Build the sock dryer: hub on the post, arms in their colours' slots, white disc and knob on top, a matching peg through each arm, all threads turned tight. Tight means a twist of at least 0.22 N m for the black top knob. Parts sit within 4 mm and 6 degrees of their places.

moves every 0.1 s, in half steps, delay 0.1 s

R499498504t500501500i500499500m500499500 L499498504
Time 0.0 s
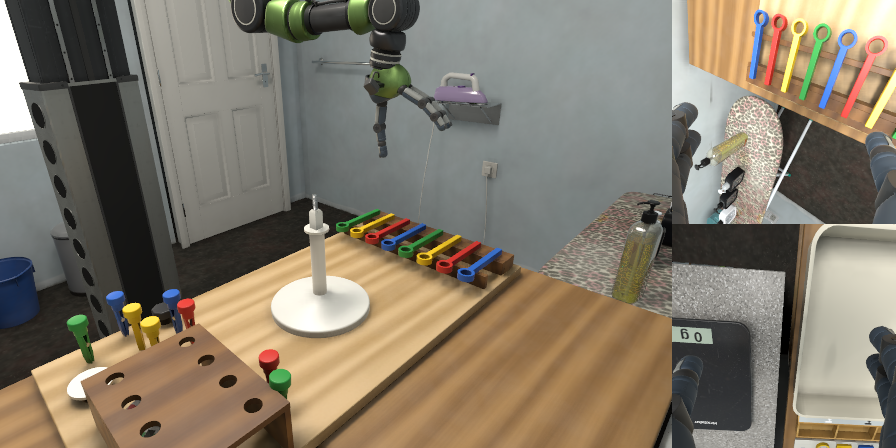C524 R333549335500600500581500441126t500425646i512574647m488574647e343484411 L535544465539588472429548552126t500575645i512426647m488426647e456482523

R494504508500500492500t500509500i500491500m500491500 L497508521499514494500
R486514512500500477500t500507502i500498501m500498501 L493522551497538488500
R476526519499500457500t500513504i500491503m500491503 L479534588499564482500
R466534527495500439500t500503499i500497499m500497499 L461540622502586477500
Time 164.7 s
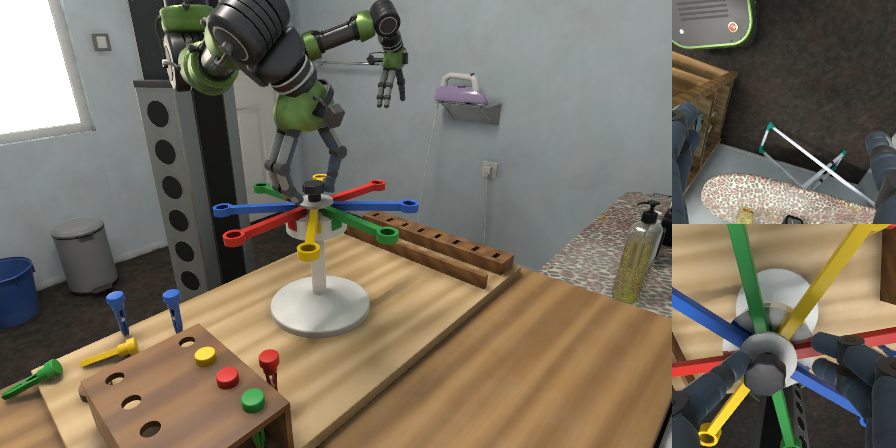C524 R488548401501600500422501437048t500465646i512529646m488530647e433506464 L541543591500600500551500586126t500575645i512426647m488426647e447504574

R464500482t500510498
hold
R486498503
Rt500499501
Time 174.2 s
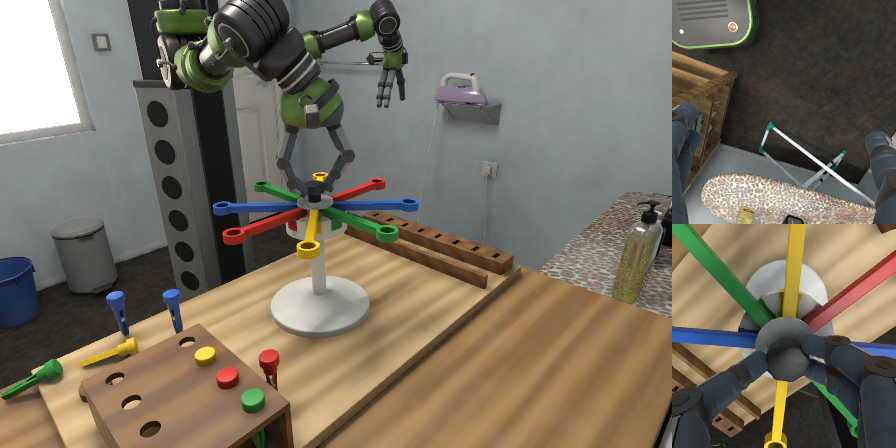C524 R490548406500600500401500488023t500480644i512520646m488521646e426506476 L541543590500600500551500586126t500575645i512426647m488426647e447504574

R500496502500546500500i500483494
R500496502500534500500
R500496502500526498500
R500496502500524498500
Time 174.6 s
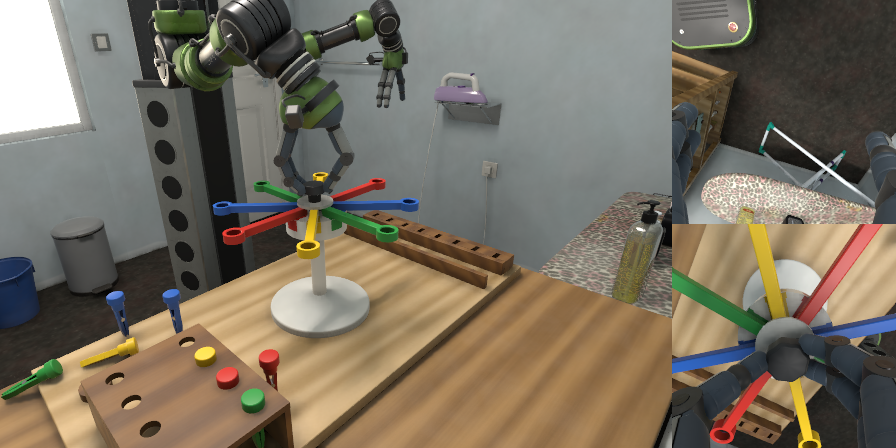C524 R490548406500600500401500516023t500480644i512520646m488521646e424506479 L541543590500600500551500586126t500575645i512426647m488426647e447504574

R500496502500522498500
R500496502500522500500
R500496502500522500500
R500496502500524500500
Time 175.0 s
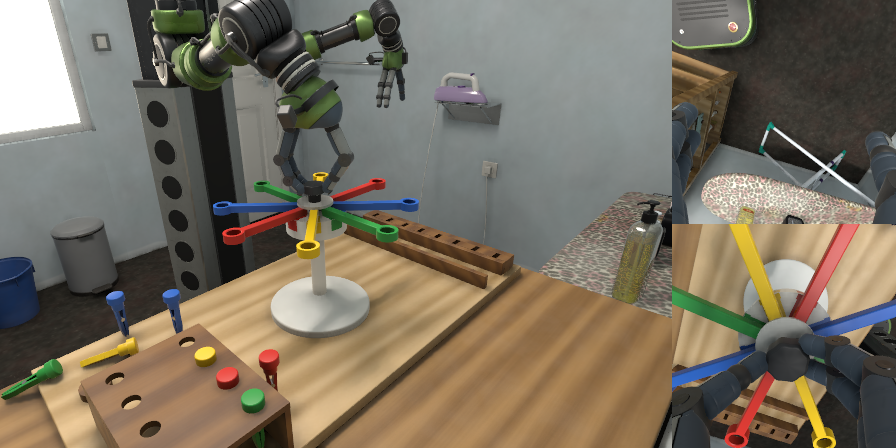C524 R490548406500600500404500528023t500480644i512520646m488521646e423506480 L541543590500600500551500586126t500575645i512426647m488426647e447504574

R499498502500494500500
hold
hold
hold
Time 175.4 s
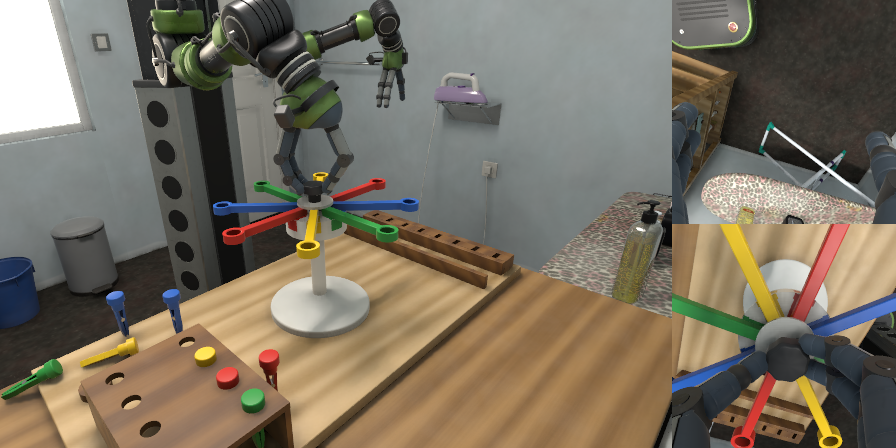C524 R490548406500600500405500531023t500480644i512520646m488521646e423506480 L541543590500600500551500586126t500575645i512426647m488426647e447504574

hold
Rt500512496i500490497m500488496
R499496502t500501500i500499500m500499500
Rt500499500i500501500m500501500
R500494502t500498500i500502500m500502500
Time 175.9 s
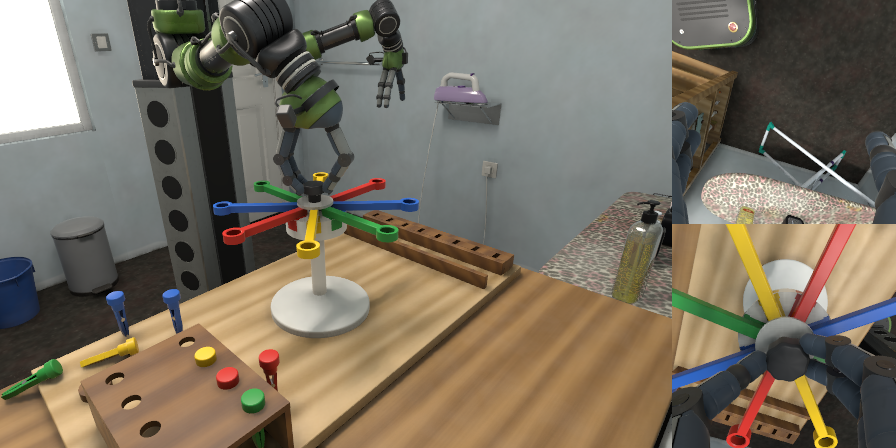C524 R490548406500600500404500529026t500479644i512521646m488522647e423506480 L541543590500600500551500586126t500575645i512426647m488426647e447504574

Rt500498500i500502500m500502500
R498488500
R494462500500502498500
R482432494500504498500i500500499
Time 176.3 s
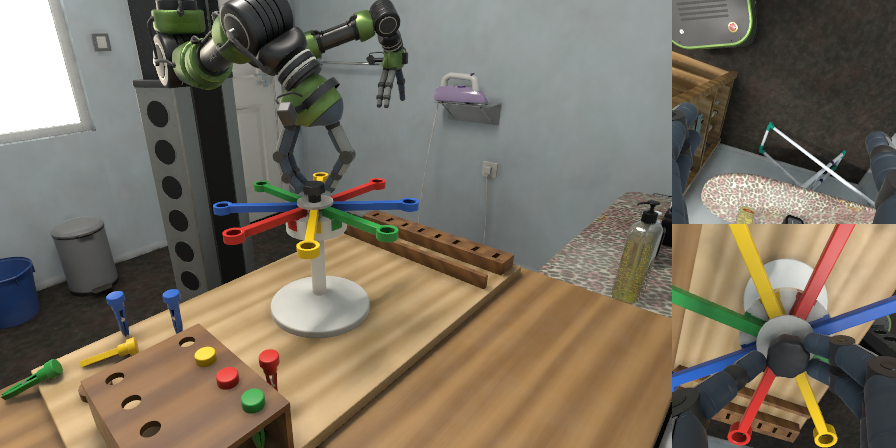C524 R490547406500600500404500528030t500477644i512523646m488524647e423506480 L541543590500600500551500586126t500575645i512426647m488426647e447504574

R445424479501514496500t500499500i500501500m500501500
R401438461503526495500t500498501i500502500
R366474446506536492500t500497501
R348510440506540492500
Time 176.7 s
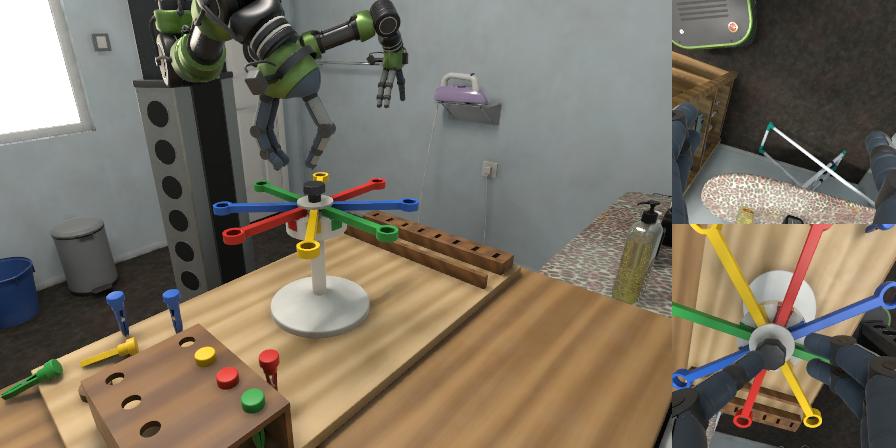C524 R481536402503600501407502537032t500476645i512524646m488525647e424506481 L541543590500600500551500586126t500575645i512426647m488426647e447504574

R344540439506540490500
R344558439506540492500t500499500i500501500
R346570438506540492500
R348574438507540494500
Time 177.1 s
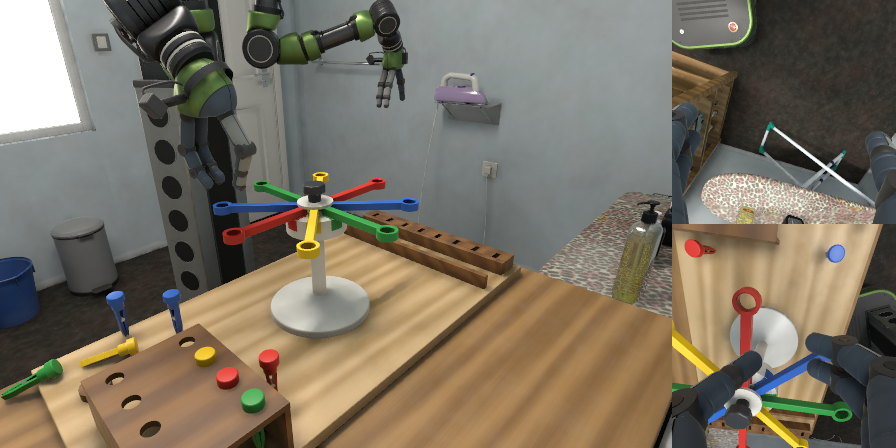C524 R456542392509600504418505557035t500474645i512525646m488525647e427505484 L541543590500600500551500586126t500575645i512426647m488426647e447504574

R348578440509540494500
R350578439509538494500
R353580441509538494500
R355580442509536494500
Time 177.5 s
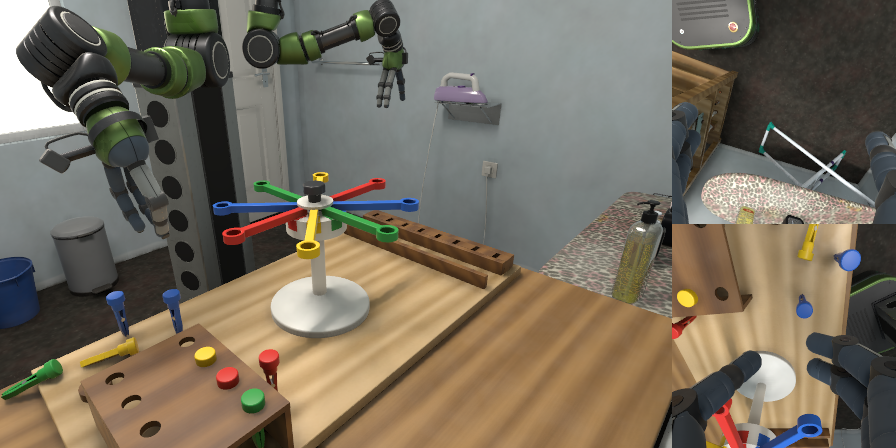C524 R433554383515599506432506573035t500473645i512526646m488525647e430506478 L541543590500600500551500586126t500575645i512426647m488426647e447504574

R362584445509536496500
R369586447509534496500
R380590452507530496500
R390594456507528496500
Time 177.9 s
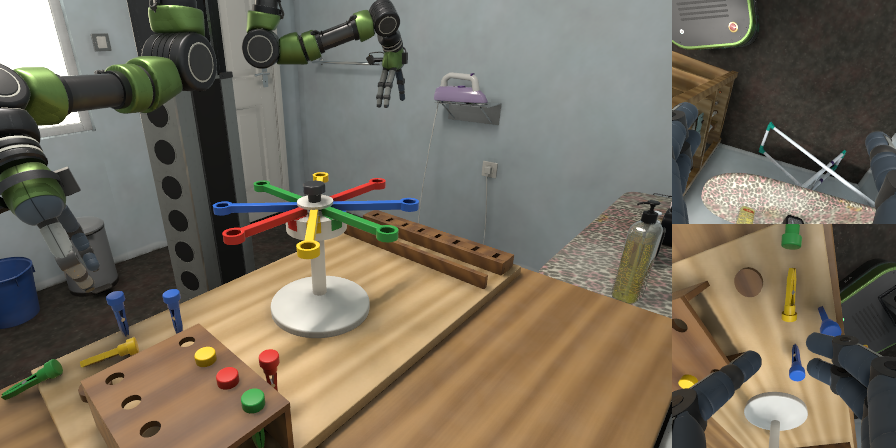C524 R411567373520598508448504585035t500473645i512526646m488525647e426506464 L541543590500600500551500586126t500575645i512426647m488426647e447504574

R406600462506524499500
R420602469506520499500
R445600479504514501500
R466590488502510501500
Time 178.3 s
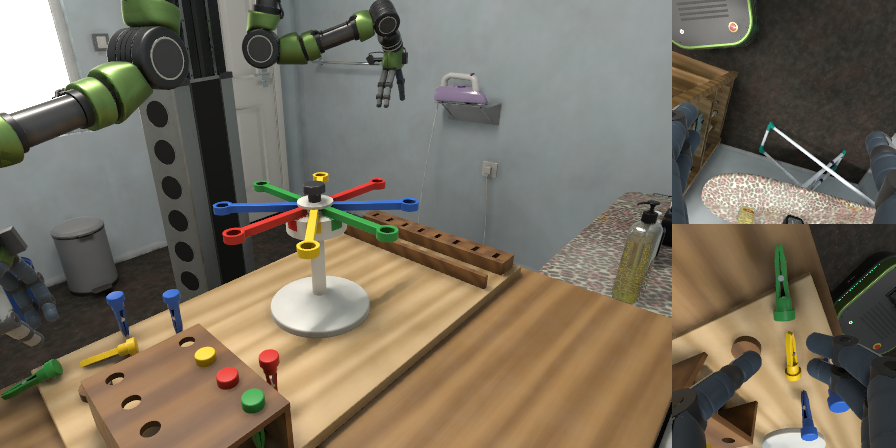C524 R396583367524597509460501592035t500473645i512526646m488525647e418503451 L541543590500600500551500586126t500575645i512426647m488426647e447504574

R484564496
hold
hold
R499502504
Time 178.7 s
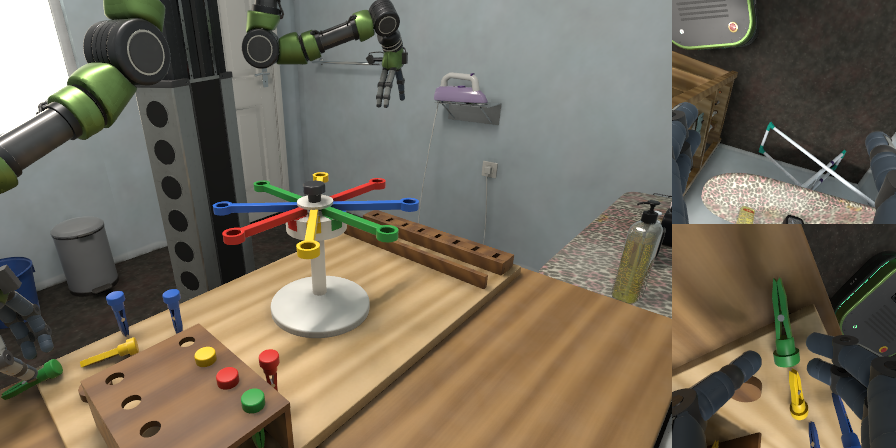C524 R393594366523597509463500593035t500473645i512526646m488525647e413501443 L541543590500600500551500586126t500575645i512426647m488426647e447504574

hold
hold
R503508503t500501500i500499500m500498499
R505518505t500505499i500497500m500495499
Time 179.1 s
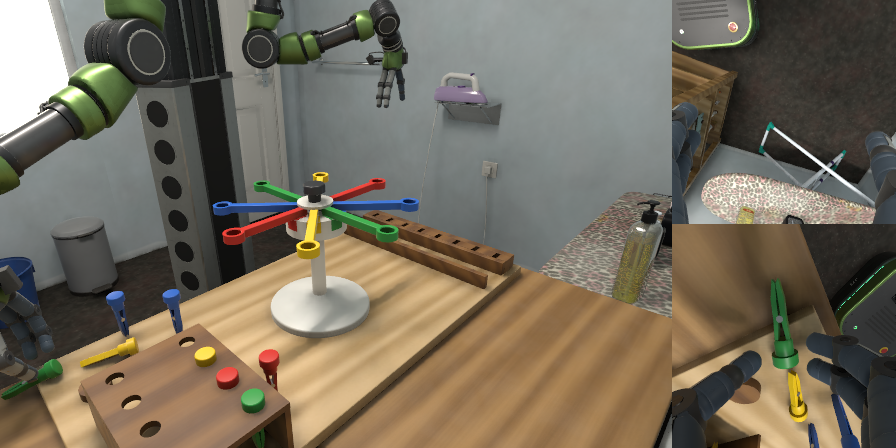C524 R393594366523597509463500593035t500473645i512526646m488525647e413501443 L541543590500600500551500586126t500575645i512426647m488426647e447504574

R508526506t500501500i500499500m500498500
R505526505m500501500
R505518505
hold
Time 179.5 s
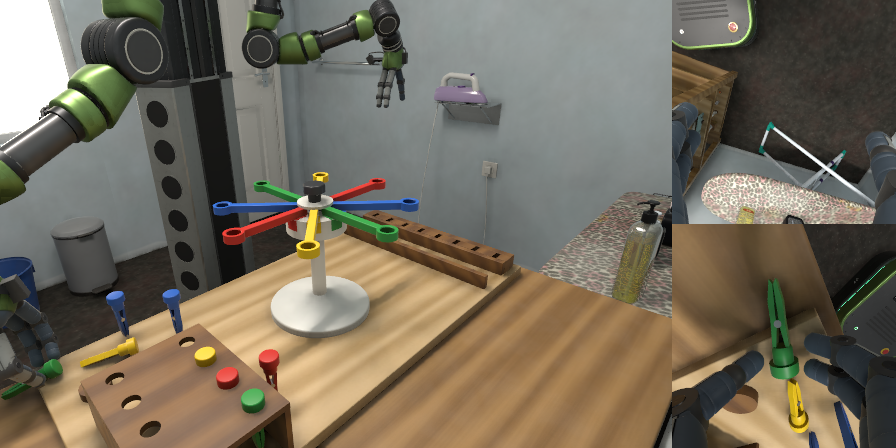C524 R394598367523597509463500593032t500475645i512524646m488523646e412500442 L541543590500600500551500586126t500575645i512426647m488426647e447504574

R500502502
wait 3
Rt500504500i500496500m500496500
hold
Rt500504500m500496500
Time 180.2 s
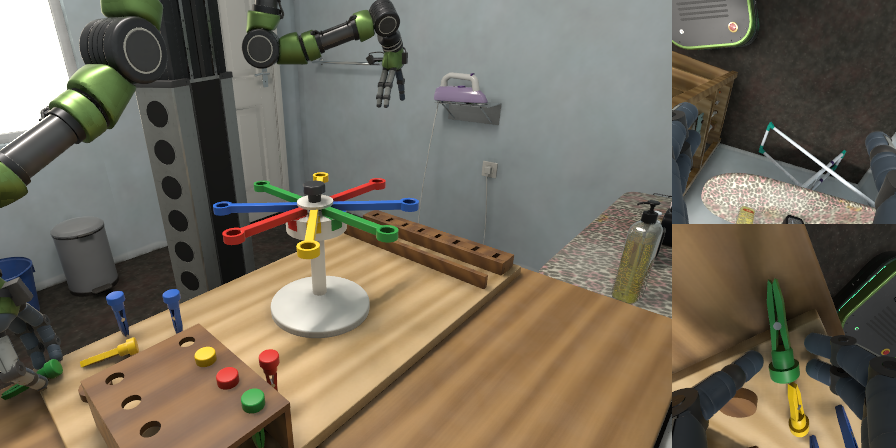C524 R394599367523597509463500593031t500476645i512524646m488524646e412500442 L541543590500600500551500586126t500575645i512426647m488426647e447504574

Rt500504500i500496500m500496500
Rt500504500i500496500m500496500
Rt500504500m500496500
Rt500504500i500496500m500496500
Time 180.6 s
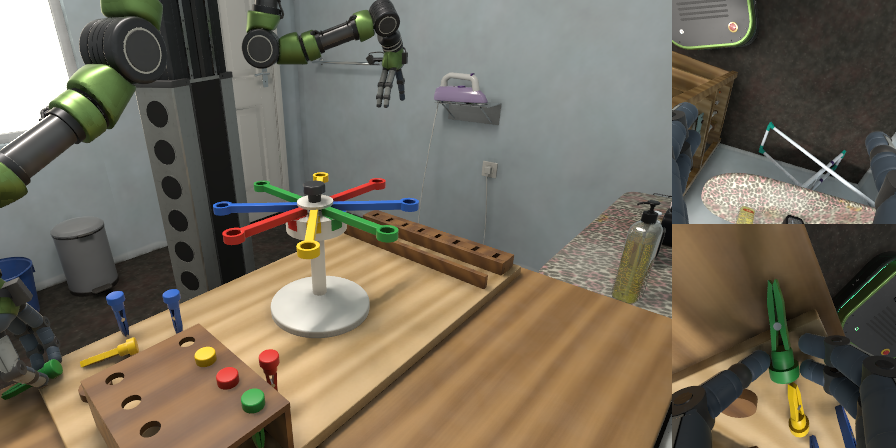C524 R394599367523597509463500593021t500481645i512519646m488519646e412500442 L541543590500600500551500586126t500575645i512426647m488426647e447504574

Rt500499500i500496500m500501500
Rt500499500m500501500
Ri500496501
Ri500496501
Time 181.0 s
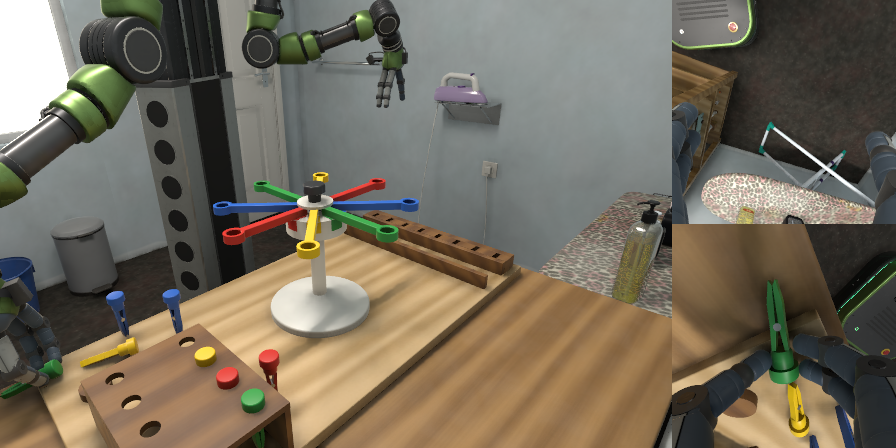C524 R394599367523597509463500593019t500481645i512515646m488519647e412500442 L541543590500600500551500586126t500575645i512426647m488426647e447504574

Ri500496500
Ri500494500
Ri500494500
hold
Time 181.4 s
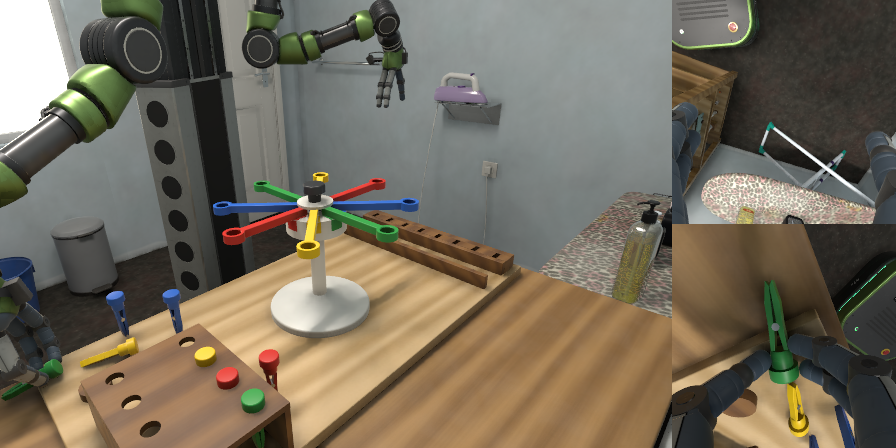C524 R394599367523597509463500593017t500481645i512511647m488519647e412500442 L541543590500600500551500586126t500575645i512426647m488426647e447504574

Rt500503499i500498499m500498499
Rt500508497i500496497m500494498
Rt500511496i500493496m500492497
Rt500509497i500494497m500493498
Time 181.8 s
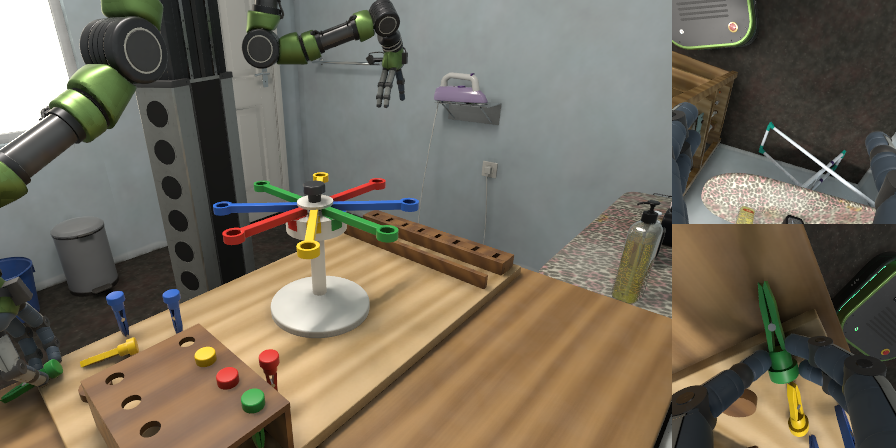C524 R394599367523597509463500593015t500482645i512509647m488518646e412500442 L541543590500600500551500586126t500575645i512426647m488426647e447504574

Rt500506498m500495499
hold
hold
R508468508501500496500
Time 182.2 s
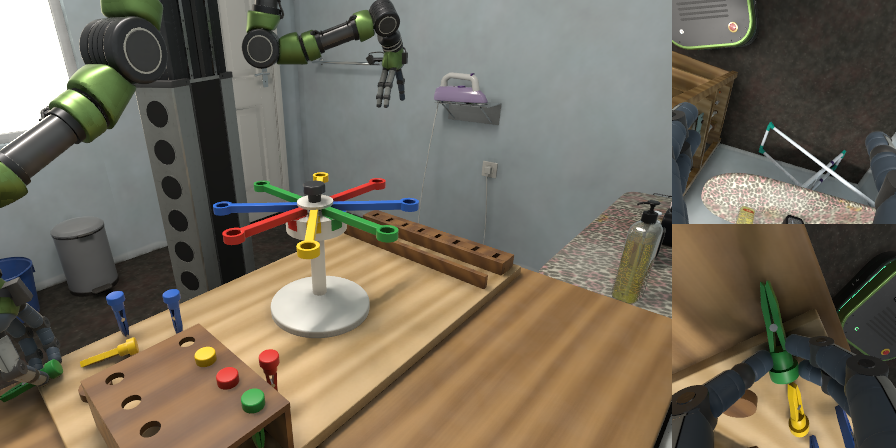C524 R394599367523597509463500593014t500483645i512509646m488518646e412500442 L541543590500600500551500586126t500575645i512426647m488426647e447504574

R520436520504500491500
R540404543509500479500
R563390567515500469500
R580386585519500460500t500507498m500493498
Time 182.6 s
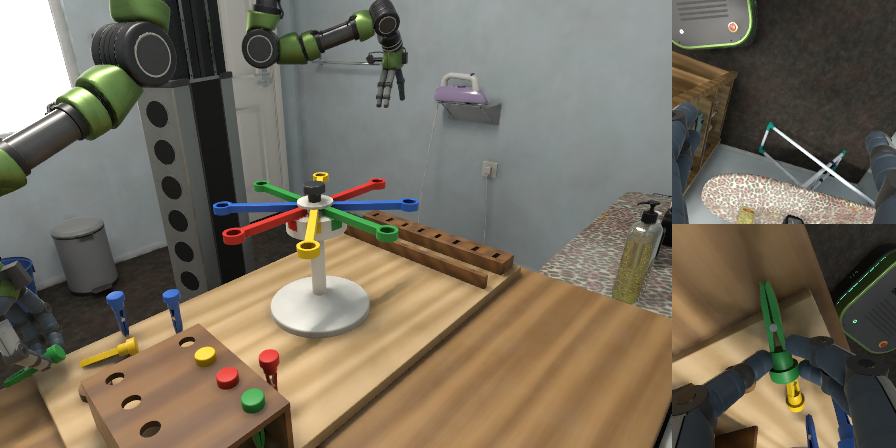C524 R397591369527596511463500593014t500483645i512509646m488518646e415502447 L541543590500600500551500586126t500575645i512426647m488426647e447504574

R590388594522502455500t500508497i500492497m500492497
R596394599523502453500t500509497
R600400600524500450500
R603404602524500450500
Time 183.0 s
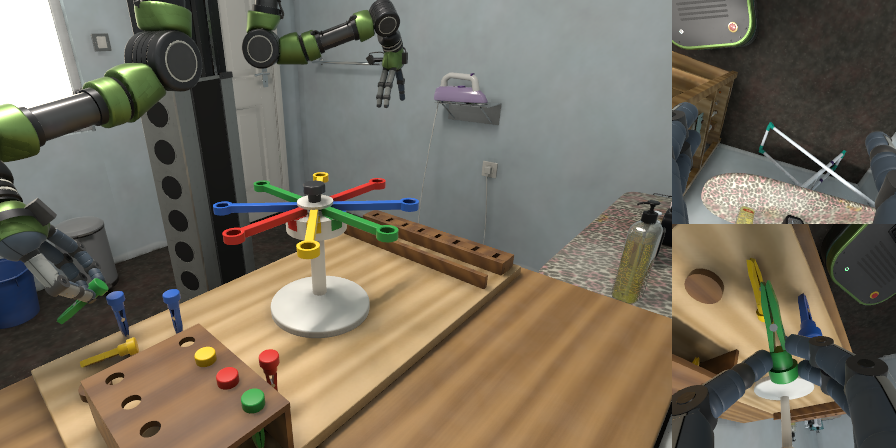C524 R410573383548586520464499593013t500483645i512509646m488517646e422505460 L541543590500600500551500586126t500575645i512426647m488426647e447504574

R603406604526500448500
R604408606526500448500
R602408606526500448500
R601410604524500448500
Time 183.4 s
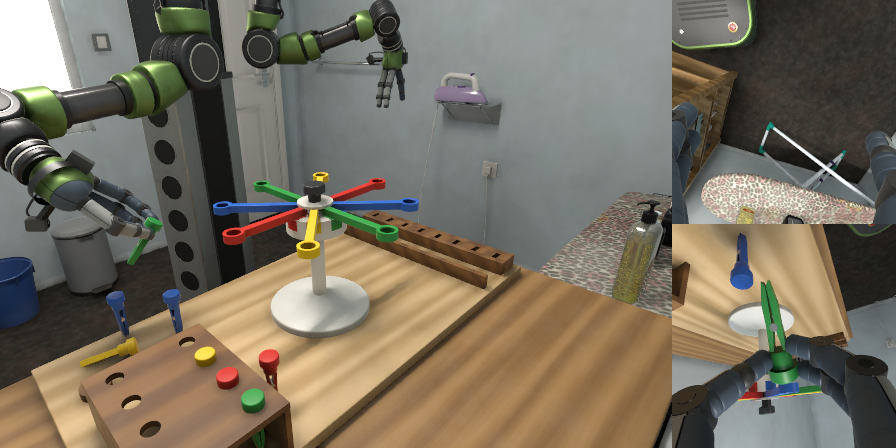C524 R427558399568567530463496593013t500483645i512509646m488517646e429506471 L541543590500600500551500586126t500575645i512426647m488426647e447504574

R600414600524500450500
R597422597525500452500
R592430594523500453500
R587442589522500455500
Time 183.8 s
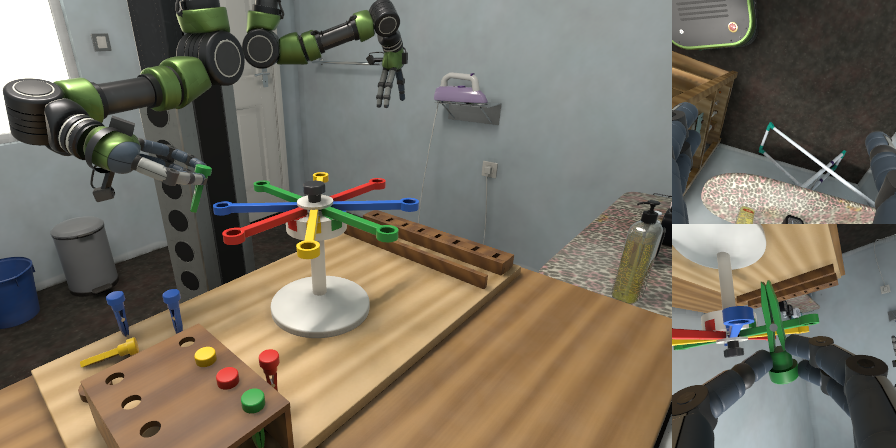C524 R444544416583542537462494592013t500483645i512509646m488517646e437505483 L541543590500600500551500586126t500575645i512426647m488426647e447504574

R581456582520500458500
R567484567516500467500
R550510551512500476500
R528520530509500485500t500506498i500495498m500495498
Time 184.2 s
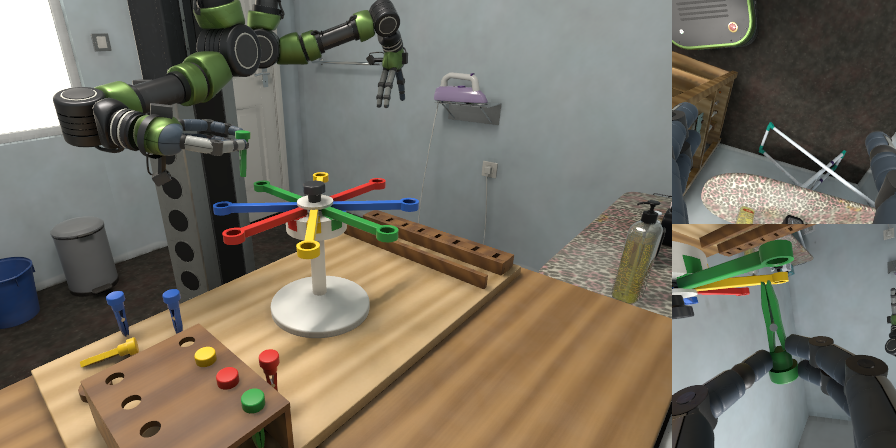C524 R458535429590518540461492592013t500483645i512509646m488517646e443502495 L541543590500600500551500586126t500575645i512426647m488426647e447504574

hold
R503506503
R500502500500500498500
hold
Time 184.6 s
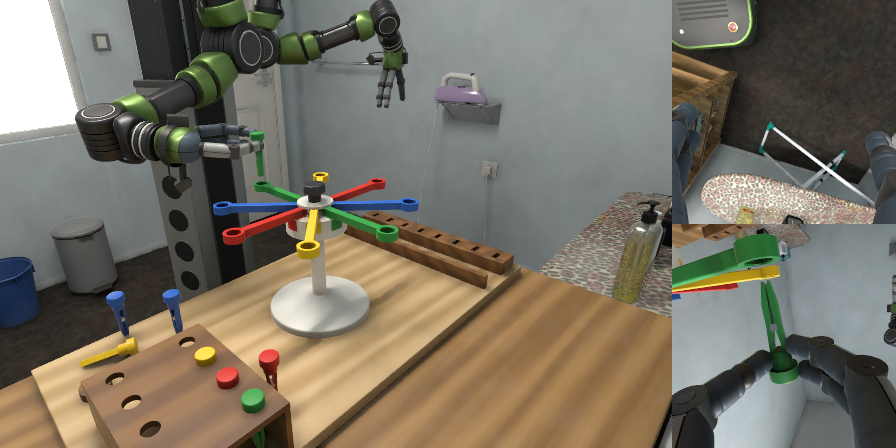C524 R462538433591511540460491591013t500483645i512509646m488517646e444502497 L541543590500600500551500586126t500575645i512426647m488426647e447504574

hold
R498498500
R498502500
R498506500502500500500
R498512499
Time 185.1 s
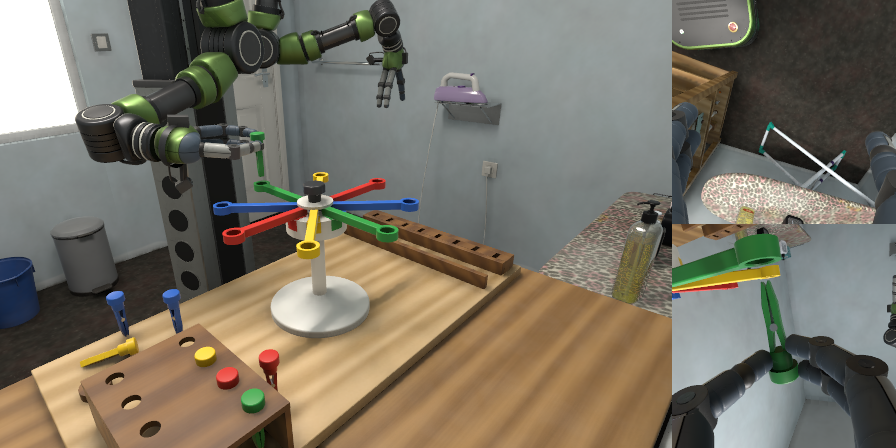C524 R462538433591510540460492591013t500483645i512509646m488517646e444502497 L541543590500600500551500586126t500575645i512426647m488426647e447504574

R498514499
R498514500502500500500
R498514500
R498514500
